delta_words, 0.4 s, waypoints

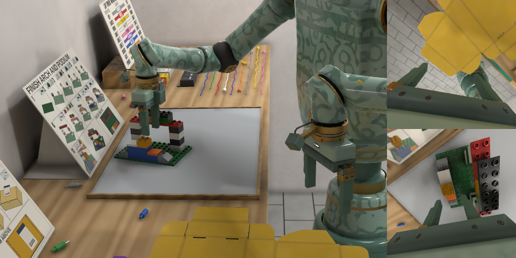R -155 625 1579, -2 100 0, 41 1 91, 48. L 224 568 1040, 0 100 0, -35 0 94, 110. Base. Camera 736, -2 37 93, 100 6 0

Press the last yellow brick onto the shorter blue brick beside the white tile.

R right 78 up 65 near 11 tipaway 0 open 40 L right 0 B500500500
